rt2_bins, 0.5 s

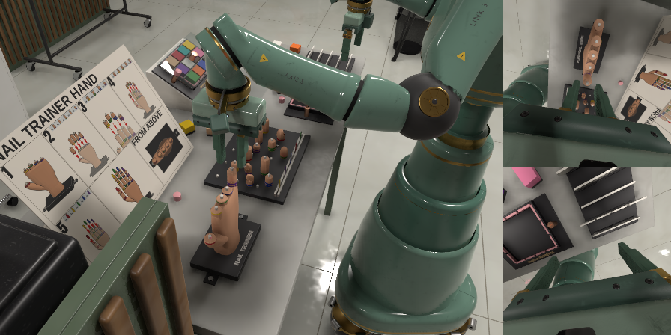R 366 -189 107, 0 0 -100, 0 -100 0, 110. L 352 537 209, -1 0 -100, 99 17 -1, 28. Base. Camera 46 1017 693, 36 -65 -67, -87 -49 1

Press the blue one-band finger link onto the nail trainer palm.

0 128 128 128 128 128 128 0 145 78 129 128 127 119 191 128 128 128
